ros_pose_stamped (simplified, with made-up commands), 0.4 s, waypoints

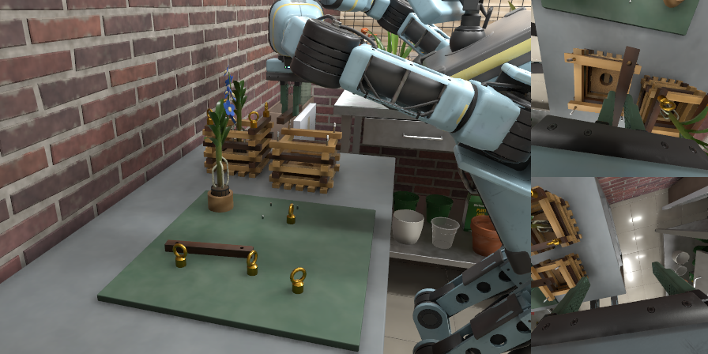R 534 -284 287, 0 0 -100, 0 -100 0, 110. L 510 15 186, 0 1 -100, 100 -5 0, 17. Base. Camera 253 1067 433, 27 -89 -36, -96 -29 0
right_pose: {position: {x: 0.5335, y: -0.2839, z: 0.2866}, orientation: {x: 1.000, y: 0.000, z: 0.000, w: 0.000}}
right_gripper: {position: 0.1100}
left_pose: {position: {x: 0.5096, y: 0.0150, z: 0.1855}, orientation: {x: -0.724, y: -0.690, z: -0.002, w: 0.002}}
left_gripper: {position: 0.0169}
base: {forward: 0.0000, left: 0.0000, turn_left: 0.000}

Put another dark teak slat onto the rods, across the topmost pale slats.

right_pose: {position: {x: 0.5336, y: -0.2838, z: 0.2867}, orientation: {x: 1.000, y: 0.000, z: 0.000, w: 0.000}}
left_pose: {position: {x: 0.5117, y: -0.0021, z: 0.1720}, orientation: {x: -0.702, y: -0.712, z: -0.002, w: 0.000}}
left_gripper: {position: 0.0000}
